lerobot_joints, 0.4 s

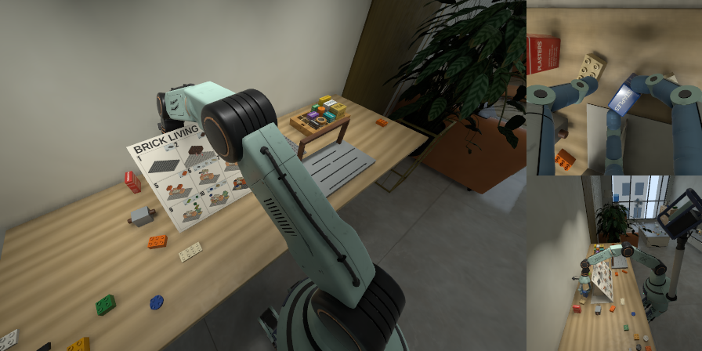R joints -7 42 63 20 57 114, 657 153 1015, 17 33 -93, -43 -82 -37, 42, tips 0 -29 146, 26 14 146, -25 14 146. Torso joints 281. Base. Head -36 49. Camera 35 164 1529, 53 -39 -75, -59 -80 0
{"j1.pos": -6.5, "j2.pos": 41.7, "j3.pos": 62.9, "j4.pos": 20.3, "j5.pos": 57.2, "j6.pos": 114.4, "grip.pos": 30, "thumb_x.pos": 0.0, "thumb_y.pos": -28.9, "thumb_z.pos": 145.8, "index_x.pos": 25.6, "index_y.pos": 14.4, "index_z.pos": 145.7, "middle_x.pos": -25.4, "middle_y.pos": 14.0, "middle_z.pos": 145.9, "t1.pos": 281.3, "forward.pos": 0.0, "left.pos": 0.0, "turn_left.pos": 0.0, "pan.pos": -36.5, "tilt.pos": 48.7}

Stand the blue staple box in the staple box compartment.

{"j1.pos": -6.5, "j2.pos": 41.3, "j3.pos": 62.5, "j4.pos": 20.2, "j5.pos": 57.9, "j6.pos": 114.7, "grip.pos": 18, "thumb_x.pos": 0.0, "thumb_y.pos": -27.0, "thumb_z.pos": 145.5, "index_x.pos": 22.5, "index_y.pos": 13.3, "index_z.pos": 145.0, "middle_x.pos": -21.0, "middle_y.pos": 12.0, "middle_z.pos": 145.0, "t1.pos": 281.3, "forward.pos": 0.0, "left.pos": -0.2, "turn_left.pos": 0.0, "pan.pos": -36.4, "tilt.pos": 48.7}
